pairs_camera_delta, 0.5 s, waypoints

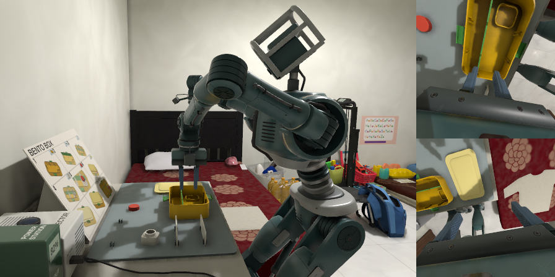R -55 -29 1317, -1 99 16, -13 -16 98, 110. L -64 154 1006, -2 99 17, 99 0 13, 34. Base. Camera 422, 1 -99 -16

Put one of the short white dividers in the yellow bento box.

R: position x=+0 y=+0 z=+0 | L: position x=+48 y=+28 z=-144 rotation rx=-0.4 ry=+0.0 rz=+0.2 | base forward=+0 left=+0 turn_left=+0.0
